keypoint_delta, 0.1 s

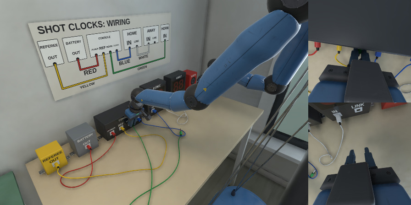R 283 525 1052, -26 93 26, 71 0 70, 31. L -143 590 810, -26 93 26, 71 0 70, 13. Base. Camera 640, -1 49 87, 100 3 0

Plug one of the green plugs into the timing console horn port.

R500500500 L500500500510499510489499490 B500500500
